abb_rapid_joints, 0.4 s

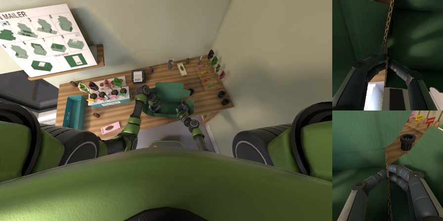R joints -9 -24 93 85 -29 12, 462 -134 48, 88 -5 -47, -6 -100 0, 0, tips 0 -6 144, 12 7 145, -12 8 146. L joints -10 3 88 39 -94 102, 433 92 45, -16 4 -99, -6 -100 -3, 0, tips 0 6 144, 12 -8 147, -12 -8 146. Torso joints 710. Base. Head 0 69. Camera 87 0 910, 36 0 -93, 0 -100 0
T_ROB_R: MoveAbsJ [-9.0,-24.5,92.7,85.3,-29.0,11.8], vmax, fine, tool0;
T_ROB_R: g_MoveTo 0.0;
T_ROB_R: Set_thumb [0.0,-6.4,144.1];
T_ROB_R: Set_index [11.5,7.4,145.0];
T_ROB_R: Set_middle [-11.5,7.6,145.9];
T_ROB_L: MoveAbsJ [-9.7,2.9,88.0,39.2,-93.9,101.8], vmax, fine, tool0;
T_ROB_L: g_MoveTo 0.0;
T_ROB_L: Set_thumb [0.0,5.8,144.3];
T_ROB_L: Set_index [11.5,-8.1,146.5];
T_ROB_L: Set_middle [-11.5,-7.6,146.0];
Set_torso [710.1];
Set_base [0.0,0.0,0.0];
Set_head [-0.1,68.7];

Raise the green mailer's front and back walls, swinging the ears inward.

T_ROB_R: MoveAbsJ [-9.4,-24.1,88.6,98.8,-28.3,-4.6], vmax, fine, tool0;
T_ROB_R: g_MoveTo 0.2;
T_ROB_R: Set_thumb [0.0,16.0,131.3];
T_ROB_R: Set_index [11.5,-10.5,136.4];
T_ROB_R: Set_middle [-11.5,-10.7,136.4];
T_ROB_L: MoveAbsJ [-9.9,2.8,87.6,38.9,-92.9,101.5], vmax, fine, tool0;
T_ROB_L: Set_thumb [0.0,-15.3,132.3];
T_ROB_L: Set_index [11.5,10.3,137.1];
T_ROB_L: Set_middle [-11.5,16.3,135.0];
Set_base [-0.1,0.0,0.0];
